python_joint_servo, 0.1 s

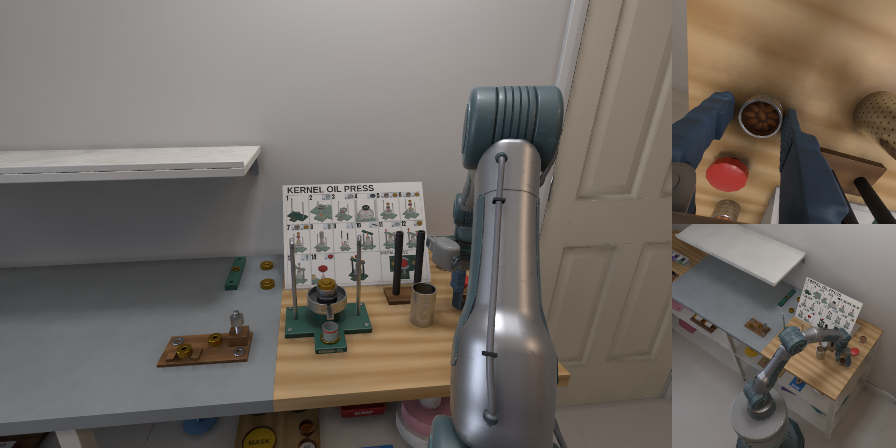R joints 22 31 98 0 51 -22, 556 -209 17, 0 0 -100, -1 100 0, 60. Torso joints 71. Base. Camera -180 167 515, 93 -8 -35, -9 -100 -1
arm.servo_j([0.378, 0.549, 1.703, 0.001, 0.883, -0.391])
arm.gripper.move(0.060)
torso.move(0.071)
base.move(0.000, 0.000, 0.000)

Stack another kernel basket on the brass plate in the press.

arm.servo_j([0.382, 0.554, 1.704, 0.001, 0.875, -0.394])
